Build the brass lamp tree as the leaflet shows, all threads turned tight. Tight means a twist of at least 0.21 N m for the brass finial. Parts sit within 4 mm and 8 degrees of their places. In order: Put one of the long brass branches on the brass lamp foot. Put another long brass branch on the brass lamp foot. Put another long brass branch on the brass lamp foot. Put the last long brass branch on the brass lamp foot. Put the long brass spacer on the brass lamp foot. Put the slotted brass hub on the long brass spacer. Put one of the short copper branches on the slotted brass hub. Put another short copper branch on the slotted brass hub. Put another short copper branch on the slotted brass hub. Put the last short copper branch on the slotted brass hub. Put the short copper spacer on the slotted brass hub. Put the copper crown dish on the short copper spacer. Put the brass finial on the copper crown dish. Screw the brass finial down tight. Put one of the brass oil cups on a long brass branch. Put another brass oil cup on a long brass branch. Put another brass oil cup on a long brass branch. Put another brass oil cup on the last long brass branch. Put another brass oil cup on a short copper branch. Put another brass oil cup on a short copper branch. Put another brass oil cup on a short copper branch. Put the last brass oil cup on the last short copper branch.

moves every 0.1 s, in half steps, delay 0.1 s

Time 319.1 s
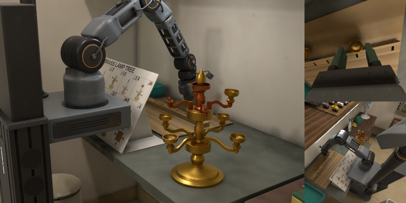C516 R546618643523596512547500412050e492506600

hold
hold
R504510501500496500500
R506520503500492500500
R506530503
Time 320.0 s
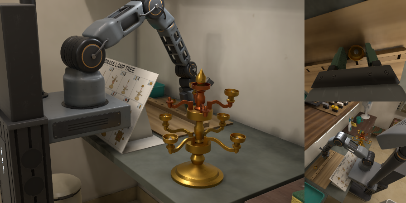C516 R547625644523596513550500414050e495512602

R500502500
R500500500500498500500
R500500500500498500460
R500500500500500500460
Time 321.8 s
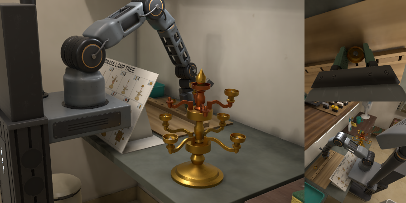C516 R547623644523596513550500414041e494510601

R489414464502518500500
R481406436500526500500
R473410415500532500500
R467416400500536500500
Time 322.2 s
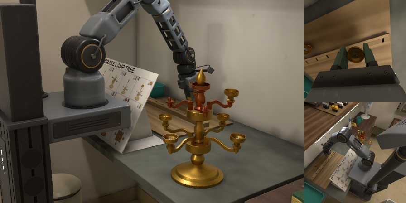C516 R543605632525596511535501406041e486494592

R466422392500538500500
R464432389500538500500
R463436385500540502500
R462438381500542502500
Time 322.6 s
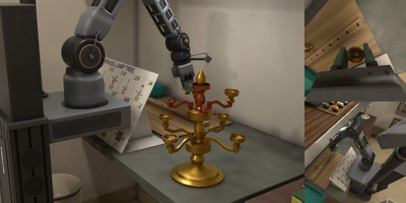C516 R536590609527596505508502400041e474480576

R464442381500542500500
R462444379500544500500
R462446377500544500500
R463450375500544500500
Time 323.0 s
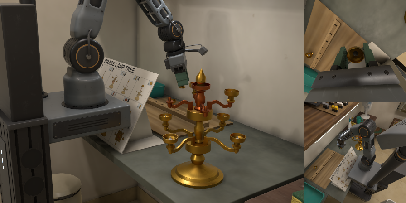C516 R528578584528596497478504402041e457472563

R463452375498544500500
R463456375498544500500
R463458375498542500500
R463460373498542500500
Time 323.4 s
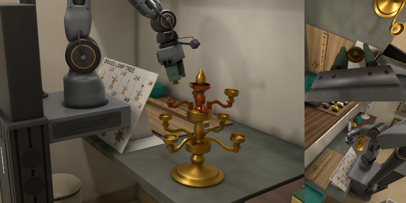C516 R520569559526596489450504414041e440470556

R463464371498542500500
R465470369498540500500
R467474370498538500500
R471482372498536500500
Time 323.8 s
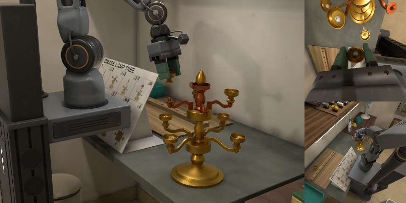C516 R513563535524596483430505429041e432471559

R476496381498532500500
R488510409498524500500
R497518441498516500500
R502514472498510500500
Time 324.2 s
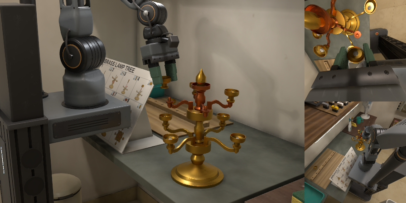C516 R509564513520596479417505445041e438471560

hold
R500500498
hold
R503500496
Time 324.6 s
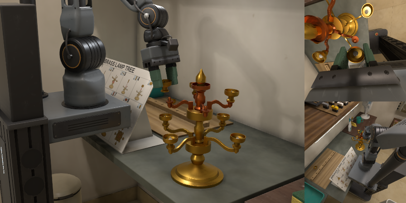C516 R509564512520595478415505447041e439471559

R508500485
R516504476
R516510474
R513514482
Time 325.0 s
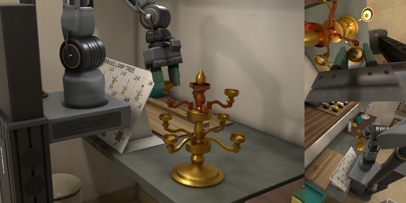C516 R512565508519596478415505447041e443470556

R505514491
R502514498
R500510500
hold
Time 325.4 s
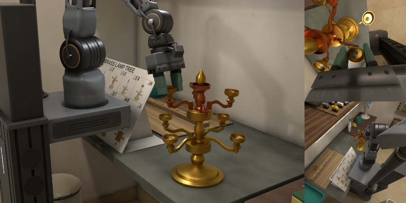C516 R513568507519596478415505447041e446471555

hold
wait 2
R500508500
R500514500500498500513
R502512500
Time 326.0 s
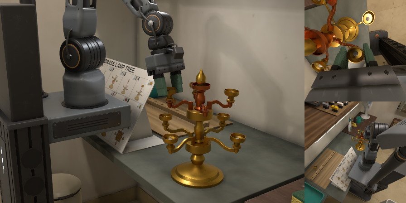C516 R513570507520595478416505446041e447471554

R500504500500500500500
hold
hold
hold
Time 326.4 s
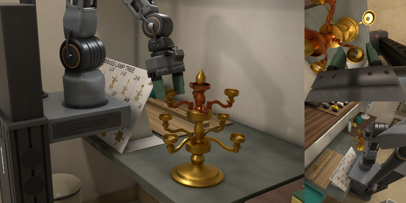C516 R513570507520595478416505446054e447471554

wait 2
R497482506
R494464511
R499458520500496500500
R507464533500492500508
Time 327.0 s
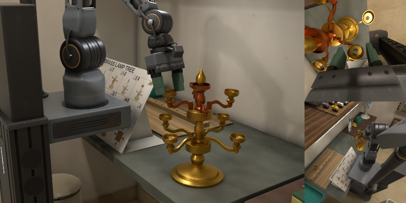C516 R512566508520595478416505446054e442470557

R521476560500484500500
R529484589500476500500
R529498614500470502500
R527510628500464502500
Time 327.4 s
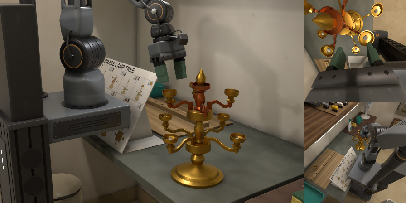C516 R517561522523595480424505436062e437471559

R524520633502462500500
R522528635502460500500
R516534632502460502500
R514536632502458502500
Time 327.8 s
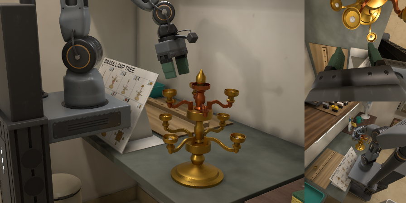C516 R521565550526596486444503418062e439470557

R512538635502458500500
R510542633502456500500
R506544632502456500500
R504546630502456502500
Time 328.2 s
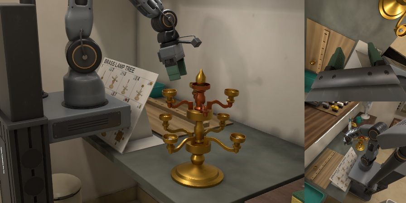C516 R524573577528596494471502404062e450471560

R502546632500456502500
R502550632500456500500
R500550630502456500500
R498552629502458500500
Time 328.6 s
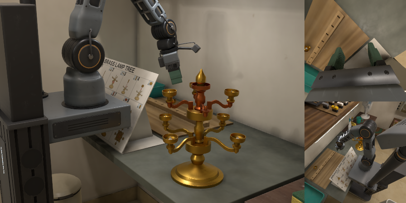C516 R524583604528596502501501400062e463475572

R497552627500458500500
R496552629500458500500
R497554627500460502500
R497556627502460502500
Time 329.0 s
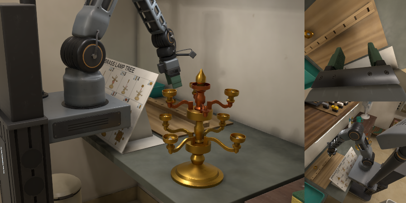C516 R523593631526596509530500405062e472483588

R497556627502462500500
R495556625500464500500
R497558625500466500500
R499558623502468500500
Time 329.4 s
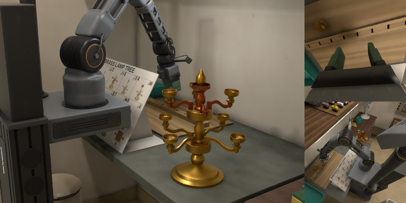C516 R522604656522596514554500416062e477497605

R504556620502472500500
R507552610500478500500
R509544586
R509530558502494498500
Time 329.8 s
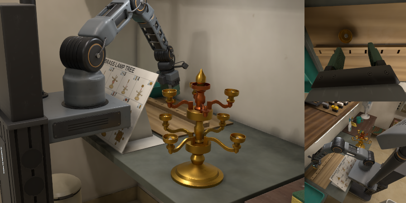C516 R523615680519597517568500427062e480515617

R508516529
hold
hold
hold
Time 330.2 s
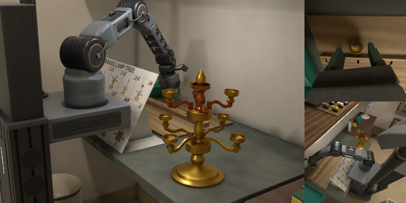C516 R524618686519596519569500428062e480519619

hold
hold
hold
R502498500
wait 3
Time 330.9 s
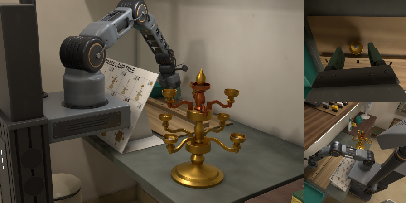C516 R524618686520596519569500428062e480519619

R500510500
R500522498
R500534498
R500536500
R500532500
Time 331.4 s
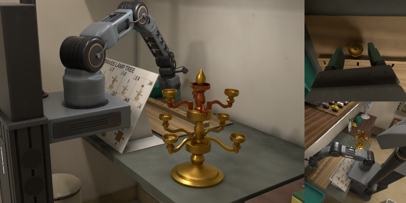C516 R525623686520596519569500428062e481523620

R500524500
hold
R500504500
hold
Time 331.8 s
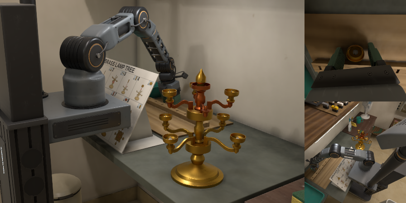C516 R525627686520596519569500428062e481525621

R500500500500502502460
R500500500500502502460
R500500498500500500460
hold
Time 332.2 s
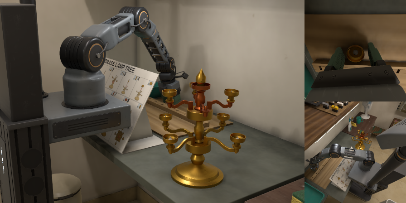C516 R525627686519596519569500427062e481525621

hold
R500500500500500500460
R500500500500500500460
R500500500500500500490
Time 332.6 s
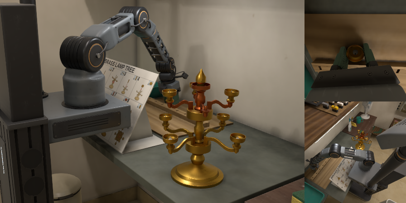C516 R525627686519596519569500428041e481525621

R500500500500500500490
R500500500500500500490
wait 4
R495478495500502500500
R490454486500504500500
R481426469500510500500
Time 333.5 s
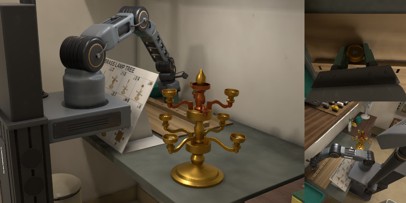C516 R524624685519596518568500427041e480521620

R472410447500516502500
R467402428500522502500
R465402414498526502500
R469408402498528502500
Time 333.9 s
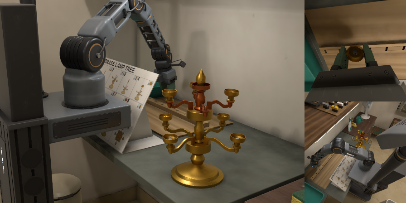C516 R518606673521596517559501419041e474499609

R471412396498528502500
R475420389500530502500
R477424387500532502500
R479428384498532502500
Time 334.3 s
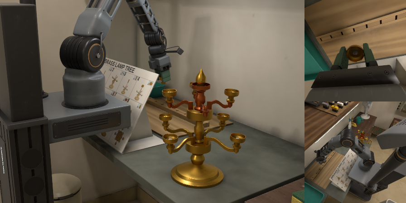C516 R512589652523596513541502409041e465482591

R482430380498532502500
R485436376498534502500
R487438375500536502500
R491442375498536502500
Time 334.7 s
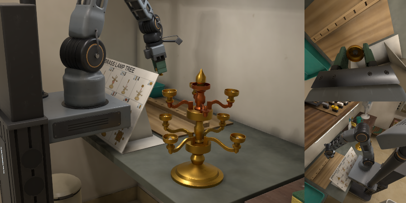C516 R508575627524597507519502402041e454472570

R493444373498536502500
R496448370498536502500
R498450368500536502500
R500452366500536502500
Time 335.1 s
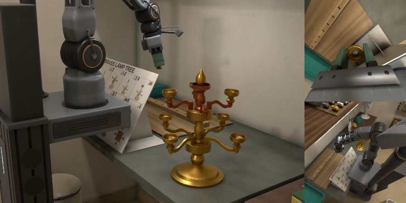C516 R507565604524597502497502400041e442470556

R502456369498538500500
R504460367498538500500
R508464366498536502500
R513466364500536502500
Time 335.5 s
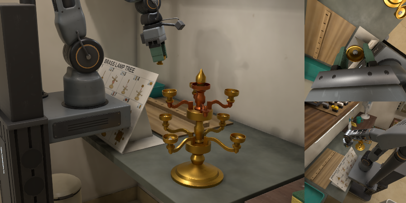C516 R507556576524597496471503404041e424473549

R515470365498536502500
R517474363498534500500
R519478361498534502500
R525482362500534502500
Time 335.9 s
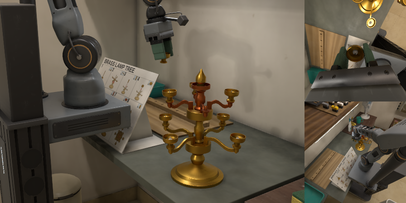C516 R510550545521597490446503416041e422473560

R529488363498534502500
R535496362498532500500
R539506364498530500500
R546520370500528500500
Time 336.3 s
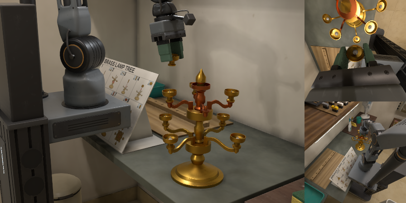C516 R517548517517598486428503431041e439470558

R551532376500528500500
R559550394498524500500
R562564414498518500500
R551562447
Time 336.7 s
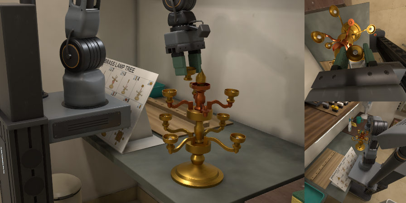C516 R527556494514598484417503445041e460473545

R536550473498504498500
R520526491
hold
R502500500500500500500
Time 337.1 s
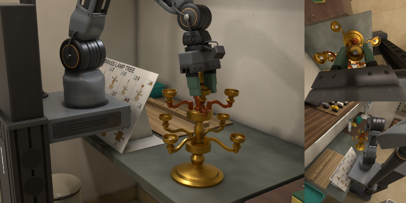C516 R534564489514598483415503447041e466476540

hold
R500500498
R508506489
R513514482
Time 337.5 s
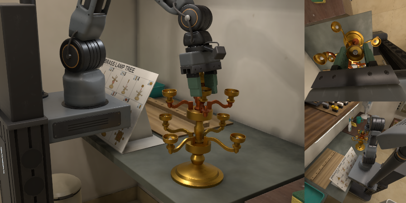C516 R534564488514598483415503447041e466476540

R510518485
R503518494
R498512502
hold
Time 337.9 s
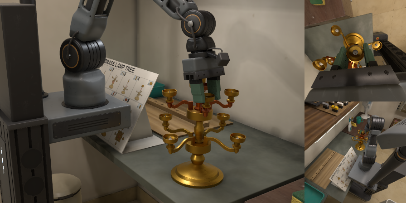C516 R535568486514598483415503447041e469478538

hold
hold
hold
R502508500
R500514500502500500513
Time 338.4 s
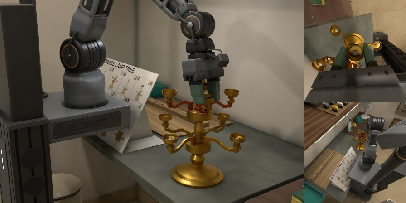C516 R535569486514598483415503447041e469478537

R500512500
hold
hold
hold
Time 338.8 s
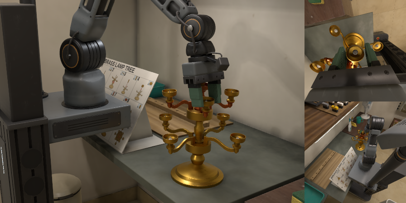C516 R536570486514598484415503447054e470478537

hold
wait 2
R497482504
R495466507
R489456506
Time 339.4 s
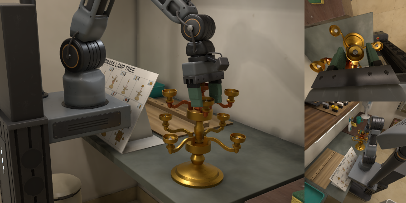C516 R535569486514598484415503447054e470478537

R482456501
R459448492
R436442484
R424444478
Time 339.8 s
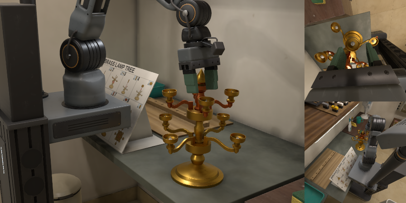C516 R529558486514598484415503447054e460474543

R430456479
R450476484
R469492491
hold
